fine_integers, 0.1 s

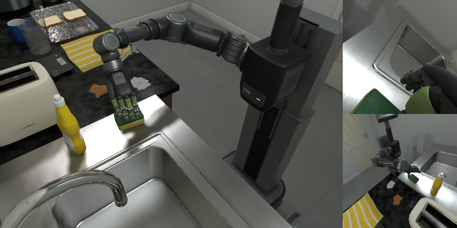R 525 -194 991, 0 0 -100, 17 99 0, 83, tips 16 -2 113, 25 100 110, 7 102 114, -11 101 110, -29 97 91. Camera 804 446 1629, -41 -58 -71, -81 58 0
52545,-19444,99095,-2703,-31286,-52,8350,1609,-179,11335,2507,10021,10969,654,10221,11434,-1146,10150,11009,-2926,9714,9106

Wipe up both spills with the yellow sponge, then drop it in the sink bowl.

52548,-19485,96506,-2698,-31272,-49,8225,1609,-79,11335,2507,9921,10969,654,10021,11434,-1146,10088,10996,-2932,9652,9086
